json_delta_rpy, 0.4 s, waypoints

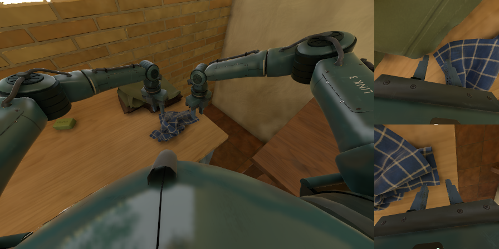R 513 -119 39, -1 0 -100, 51 -86 0, 40. L 566 70 41, 1 0 -100, -52 -85 -1, 35. Base. Head -8 52. Camera 104 -10 494, 61 -9 -79, -14 -99 0

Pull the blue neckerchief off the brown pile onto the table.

{"right": {"position": {"x": 1.2, "y": 0.7, "z": -22.1}, "rotation": {"roll": 0.0, "pitch": -0.1, "yaw": 0.0}}, "left": {"position": {"x": -0.4, "y": -0.1, "z": -22.2}, "rotation": {"roll": 0.0, "pitch": -0.1, "yaw": 0.0}}, "base": {"forward": 0.1, "left": 0.0, "turn_left": 0.0}}
